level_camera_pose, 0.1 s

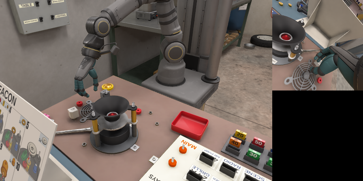R -163 359 590, 15 99 5, -70 14 -70, 26, tips 13 21 104, 20 59 106, 5 60 106. Base. Camera 470, -1 52 85, 100 2 0
R459590397515599505430514430026t500500500i500500500m500500500 B500500500

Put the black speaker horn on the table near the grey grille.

R460586392524597505419523446027t500499500
